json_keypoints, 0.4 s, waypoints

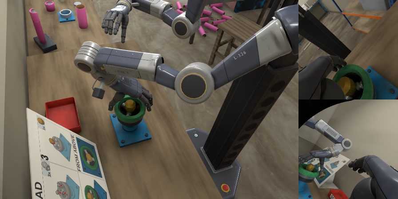R 390 -291 213, 31 69 -65, 43 51 74, 96, tips 15 -12 123, 21 106 124, 4 106 125, -13 107 122, -28 104 102. L 428 -2 121, 0 0 -100, 96 -26 0, 96, tips 15 19 120, 21 -112 120, 4 -112 122, -12 -113 119, -28 -108 100. Base. Camera 578 496 761, -26 -61 -75, -94 33 6
{"right": {"points": [353.3, -373.9, 291.2, 365.4, -320.6, 169.6, 415.5, -261.4, 255.9], "thumb": [15.0, -12.1, 123.1], "index": [21.1, 105.7, 124.2], "middle": [4.0, 106.4, 125.3], "ring": [-12.5, 106.7, 121.6], "little": [-28.1, 104.4, 102.2]}, "left": {"points": [428.5, -2.2, 240.8, 484.4, -17.4, 120.8, 372.5, 13.2, 120.9], "thumb": [15.3, 18.5, 119.7], "index": [21.2, -111.9, 120.3], "middle": [3.5, -112.1, 122.2], "ring": [-12.3, -113.0, 118.5], "little": [-27.8, -107.7, 99.9]}, "base": [0.0, 0.0, 0.000]}

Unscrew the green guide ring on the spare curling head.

{"right": {"points": [353.4, -374.0, 291.2, 365.5, -320.8, 169.6, 415.6, -261.6, 255.8], "thumb": [14.9, -12.0, 123.1], "index": [21.1, 105.6, 124.3], "ring": [-12.6, 106.7, 121.6]}, "left": {"points": [428.6, -2.2, 240.8, 482.4, -16.7, 120.8, 374.7, 12.6, 120.9], "thumb": [15.3, 7.7, 124.3], "index": [21.2, -103.3, 124.2], "middle": [4.0, -103.6, 124.8], "ring": [-12.2, -102.0, 121.6], "little": [-27.8, -100.7, 103.9]}, "base": [0.1, 0.0, 0.000]}
